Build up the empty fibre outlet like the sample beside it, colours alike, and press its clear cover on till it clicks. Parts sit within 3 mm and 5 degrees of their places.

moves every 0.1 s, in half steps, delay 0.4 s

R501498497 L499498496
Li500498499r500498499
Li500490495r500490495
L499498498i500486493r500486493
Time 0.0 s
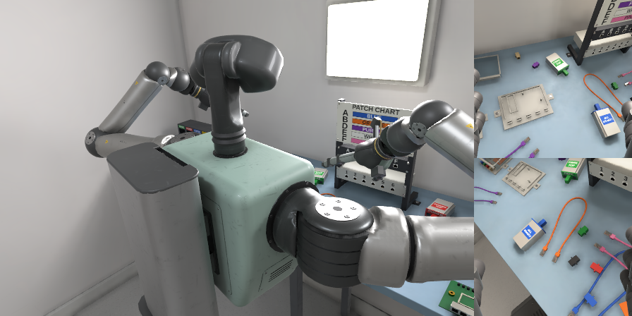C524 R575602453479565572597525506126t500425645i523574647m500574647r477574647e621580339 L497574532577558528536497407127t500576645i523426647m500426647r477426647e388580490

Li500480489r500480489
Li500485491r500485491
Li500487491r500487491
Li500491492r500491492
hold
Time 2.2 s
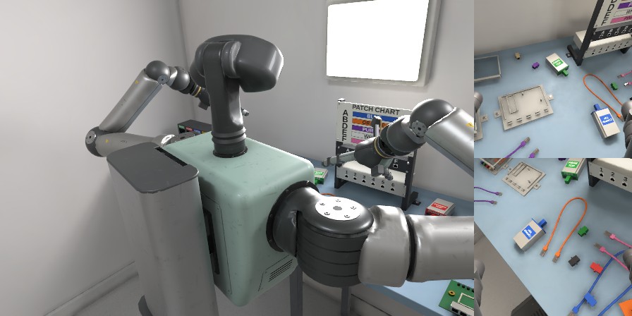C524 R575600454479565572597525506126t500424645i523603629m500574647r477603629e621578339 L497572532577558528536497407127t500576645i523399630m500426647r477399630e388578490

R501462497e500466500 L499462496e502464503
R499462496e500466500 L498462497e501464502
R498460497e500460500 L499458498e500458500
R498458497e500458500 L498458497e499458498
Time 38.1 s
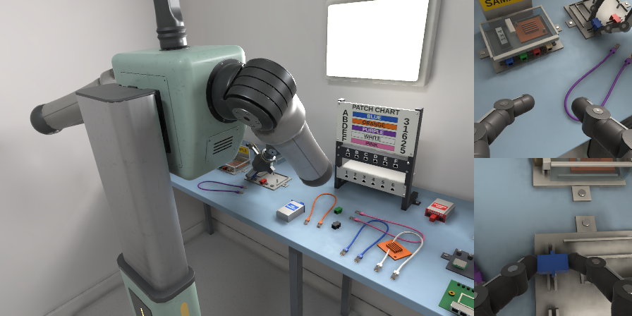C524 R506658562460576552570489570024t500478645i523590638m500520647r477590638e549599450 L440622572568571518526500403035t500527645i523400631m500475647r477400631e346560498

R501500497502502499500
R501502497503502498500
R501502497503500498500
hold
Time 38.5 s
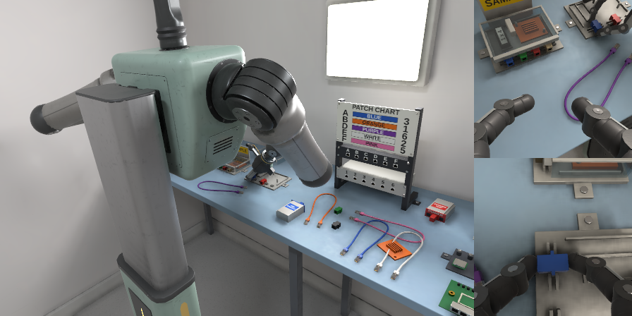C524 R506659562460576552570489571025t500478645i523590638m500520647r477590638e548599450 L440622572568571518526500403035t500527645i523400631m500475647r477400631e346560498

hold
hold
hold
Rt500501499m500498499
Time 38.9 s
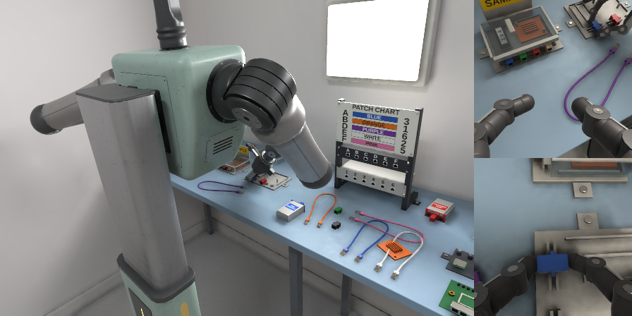C524 R506660562461575553570487570025t500478645i523590638m500520647r477590638e548600449 L440622572568571518526500403035t500527645i523400631m500475647r477400631e346560498

R501498497t500501500m500499500
Rt500499500m500501500
Rm500501500
Rt500499500m500502500
Rt500498500
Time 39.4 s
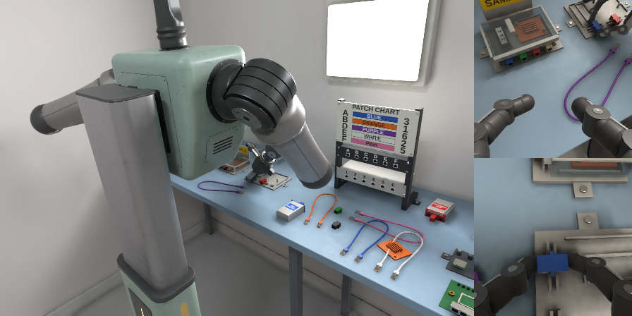C524 R506660562461575553570487570025t500477645i523590638m500520647r477590638e548600449 L440622572568571518526500403035t500527645i523400631m500475647r477400631e346560498

Rt500496500m500504500
Rt500496500
Rt500498500
Rt500499500
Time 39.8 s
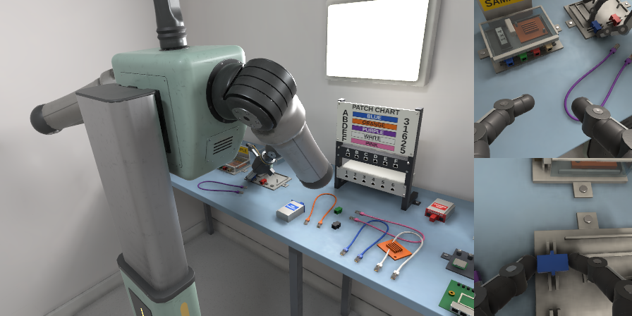C524 R506660562461575553570487570028t500476645i523590638m500522647r477590638e548600449 L440622572568571518526500403035t500527645i523400631m500475647r477400631e346560498

R502486496m500502500 L510500490500502500500
R506466491m500502500 L528502481500508500500
R517452471501504502500i500505497r500505497 L553504471503512501500
R531448447502510503500i500508495r500508495 L573508462503518501500e512510545
R546452422502516503500i500508494r500508494 L591510459503522501500e519510570
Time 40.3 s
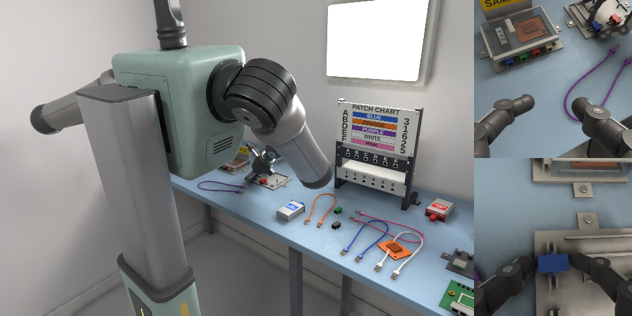C524 R506659562461575553570487570033t500473645i523590638m500524647r477590638e549600449 L440622572568571518526500403035t500527645i523400631m500475647r477400631e347560499

R556456405502518503500i500507494m500499500r500507495 L605510462503526501500e528502597
R556466405501518504500i500505496r500505496 L602508464503524501500
R550476417501516504500i500504497 L586506470503520501500e534462605
R542482427501514504500 L573506469503518501500e540428615
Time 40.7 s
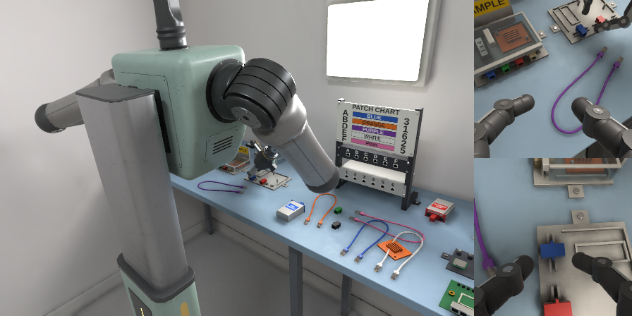C524 R511649554463574556574487566035t500473645i523596634m500526647r477596634e555603437 L453624565570571511515501401035t500527645i523400631m500475647r477400631e349562509

R542482427499514503500 L570506464503516501500e561404628
R549480420499516503500 L579508456503518501500e586406632
R556482413501518504500 L585508447503520501500e610428621
R561482405501518504500 L590506440503522501500
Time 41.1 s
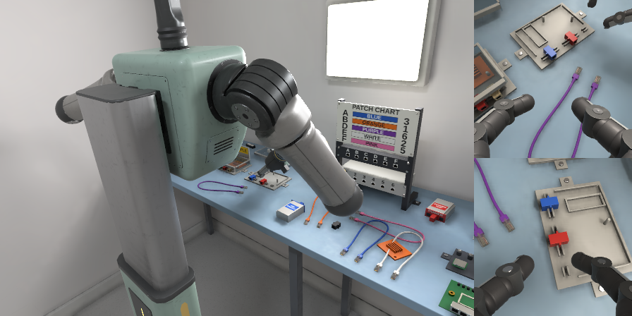C524 R522643537468573561582489556034t500473645i523602629m500525647r477602630e560606421 L472626559570571502499503400035t500527645i523400631m500475647r477400631e354558526

R566480399501520502500e526464385 L597508429503524501500e622492586
R570480401501522502500 L597508426504524499500e612528561
R570482401501522504500 L600512419502526499500e618542552
R572482404501520504500 L599514425502524499500e629536543
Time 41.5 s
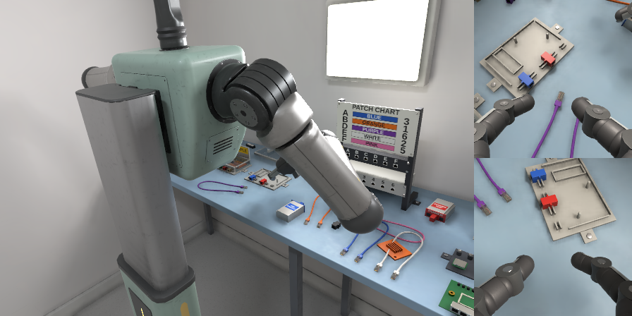C524 R534639517475572565589491544034t500473645i523603629m500525647r477602630e566603395 L492629548569572491483504402035t500527645i523400631m500475647r477400631e380536560

R576484406501520502500 L596514432504524499500
R578486405499520503500 L597514433504526499500
R573486409499518503500 L595514440503524501500e635514509
R559488423501516502500 L578514451503520501500e615506501
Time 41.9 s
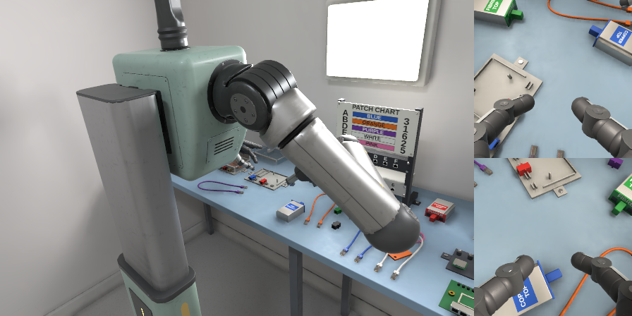C524 R550635495485571568596493529034t500473645i523603629m500525647r477602630e569590369 L513631531567572480465506406035t500527645i523400631m500475647r477400631e406543571

R543490439501512502500 L562510463503516501500e589506495
R536492446501510502500e520392472 L550510470503514501500
R532492451500510500500e542356498 L547510473503512501500
R522494458500508500500e553342531 L540510477502510499500
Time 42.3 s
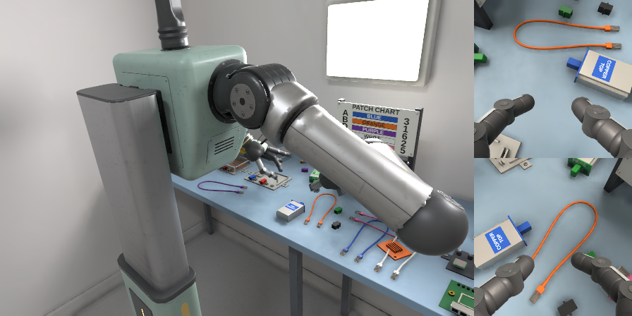C524 R567632475493571570599495515034t500473645i523603629m500525647r477602630e571568349 L535635517562572469449508415035t500527645i523400631m500475647r477400631e434546574

R518494463500506500500e547358548 L535508481502508499500
R518492463502506499500e528396544 L534508482503508501500
R520492462503508501500e511428526 L532508480503508501500
R520492459501508502500e502444518 L535508476502510499500
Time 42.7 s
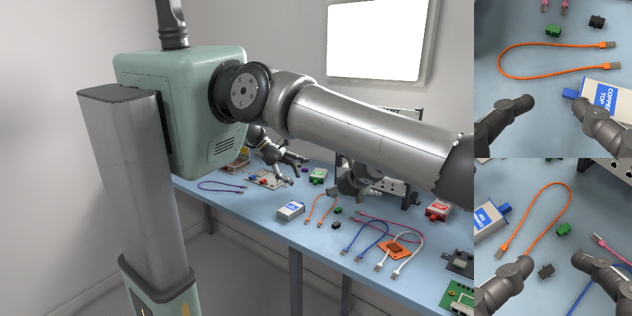C524 R575630464498571570600496507034t500473645i523603629m500525647r477602630e579537348 L546637509558573465440509420035t500527645i523400631m500475647r477400631e448548571

R528490435501512502500e496434519 L555518467503514501500
R537486406501518502500e485424510 L580528457506520501500
R541484390501522502500 L584536452506520501500e588544444
R532484388501522502500 L570538457504516499500e569548445
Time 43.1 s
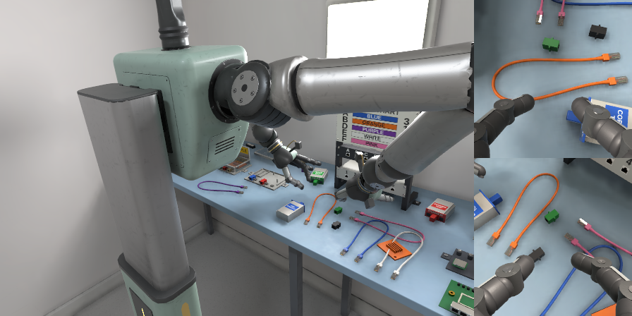C524 R580629456501571570600497502034t500473645i523603629m500525647r477602630e583518356 L554640505555574462435510425035t500527645i523400631m500475647r477400631e458550568

R527482401499520503500 L549534469503512501500
R528480417499518503500 L532524483502508499500
R525484437501514502500 L514516493502504499500
R519486458500510500500 L503506498
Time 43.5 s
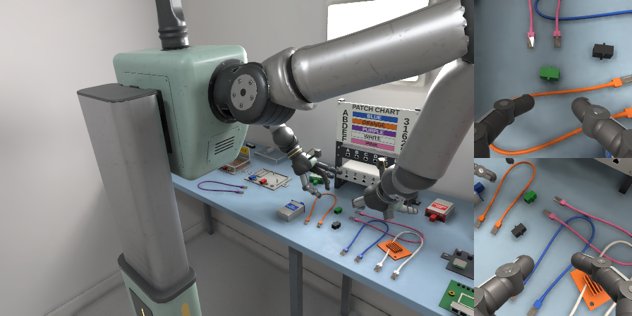C524 R589626435510571570599498488034t500473645i523603629m500525647r477602630e579502358 L571647495549576457425511435035t500527645i523400631m500475647r477400631e477557557

R511492478500506500500
hold
hold
hold
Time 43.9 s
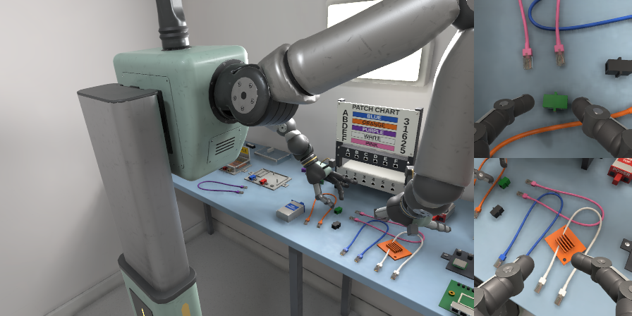C524 R595623418517571569597500476034t500473645i523603629m500525647r477602630e576496359 L577652491547576455421512439035t500527645i523400631m500475647r477400631e482559552

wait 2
R496498501 L496498501
R494498502 L495498503
R494498502 L495498503
hold
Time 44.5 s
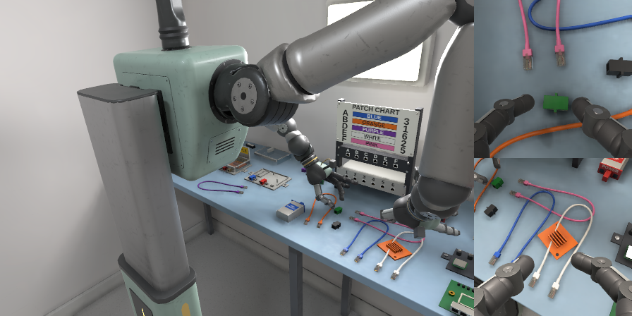C524 R596622416518571568597500474034t500473645i523603629m500525647r477602630e576496358 L577652491547576455422512439035t500527645i523400631m500475647r477400631e482559552

hold
L497500499
L501506494
L505514489500502500500
